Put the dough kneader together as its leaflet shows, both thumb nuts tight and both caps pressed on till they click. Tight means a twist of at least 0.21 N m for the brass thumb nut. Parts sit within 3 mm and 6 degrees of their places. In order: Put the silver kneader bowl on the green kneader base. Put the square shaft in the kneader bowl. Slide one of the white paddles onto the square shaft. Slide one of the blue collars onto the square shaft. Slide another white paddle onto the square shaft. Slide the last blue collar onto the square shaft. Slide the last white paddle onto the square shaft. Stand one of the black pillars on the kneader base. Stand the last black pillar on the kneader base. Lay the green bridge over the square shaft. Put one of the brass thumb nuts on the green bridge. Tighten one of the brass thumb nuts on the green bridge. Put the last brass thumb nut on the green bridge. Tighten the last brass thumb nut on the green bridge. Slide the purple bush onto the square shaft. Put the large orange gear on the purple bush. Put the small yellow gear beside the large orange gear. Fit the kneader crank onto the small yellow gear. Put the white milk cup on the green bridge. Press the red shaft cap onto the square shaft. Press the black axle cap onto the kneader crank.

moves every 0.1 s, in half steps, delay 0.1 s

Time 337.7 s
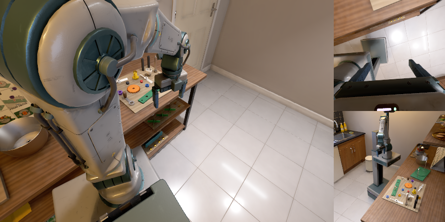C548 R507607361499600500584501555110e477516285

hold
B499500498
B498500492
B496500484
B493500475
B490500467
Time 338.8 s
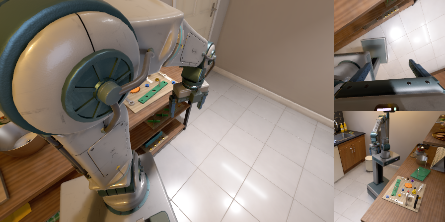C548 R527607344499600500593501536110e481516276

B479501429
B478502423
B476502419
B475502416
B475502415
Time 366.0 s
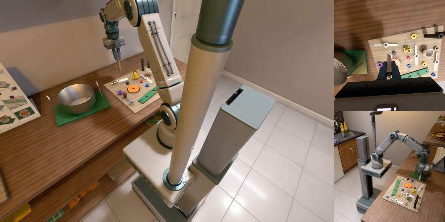C548 R426621461501600500577499564012e479536396

R418488420500504500500
R420488416500504500500
R421488415500504500500
R423488414499504502500
R426488413499504502500
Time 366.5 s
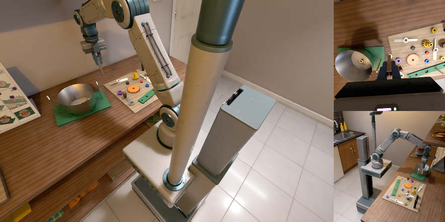C548 R406618440501600500580499561012e471535387

R427494411500506500500
R429506412
R432530418500504500500
R440550426499504502500
R453566436
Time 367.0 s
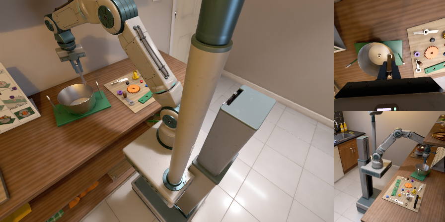C548 R388621418501600501582499557012e462538379

R463568447499502502500
R475554464
R484534477
R493514490
hold
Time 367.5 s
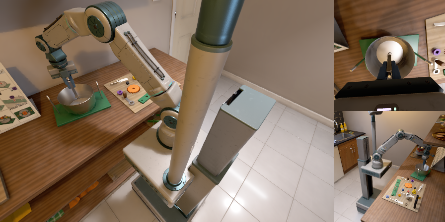C548 R380634407500600500583500556012e456542377

hold
hold
R505508498
R511518494
R514524493500502500500
R511522494
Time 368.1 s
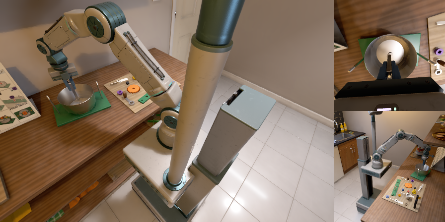C548 R382637406500600500583500556012e456542377

R508520497
R503516499
R500516500
R500518500
R502520501
